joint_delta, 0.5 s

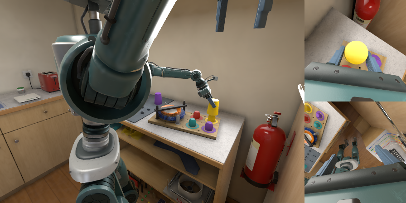R joints 157 39 -121 94 -40 105 -133, 360 -209 1374, 0 0 -100, 0 -100 0, 110. L joints 67 37 -74 73 73 -52 0, 648 181 978, 47 -33 -82, -56 -83 1, 59. Torso joints 489. Base. Camera 53 -538 1341, 25 89 -37, 96 -28 -2

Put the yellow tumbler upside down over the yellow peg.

L468482498465491536480496 B500500500
